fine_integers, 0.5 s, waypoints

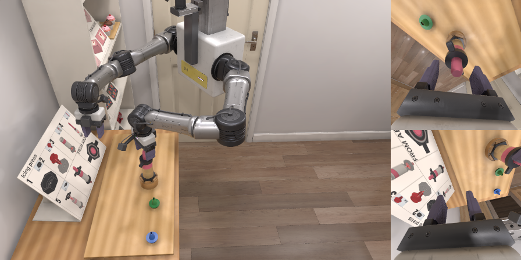R 647 111 296, 7 7 -99, -73 68 0, 42. L 503 231 208, 0 0 -100, 2 -100 0, 66. Base. Camera 852 1001 1031, -47 -60 -65, -80 60 1
64745,11112,29627,-12163,27940,613,4224,50284,23068,20849,31393,382,39,6551,0,0,0

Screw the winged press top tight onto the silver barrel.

64730,11140,29609,-12164,27937,601,4224,46565,25670,27329,31400,415,81,6551,-14,28,0
